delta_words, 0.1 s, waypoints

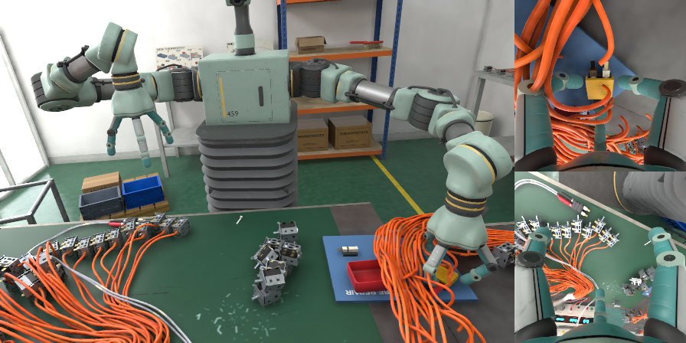R -298 277 731, 0 100 0, 99 0 -11, 142, tips 0 -82 147, 71 41 147, -71 41 147. L 331 484 481, -8 100 -5, 90 5 -43, 55, tips 0 36 137, 31 -18 138, -30 -18 137. Base. Camera 510, -3 44 90, 100 7 0

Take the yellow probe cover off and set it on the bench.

R right 0 tipaway 0 L down 6 tipaway 0 open 1t500499500i500500498m501500500 B500500500
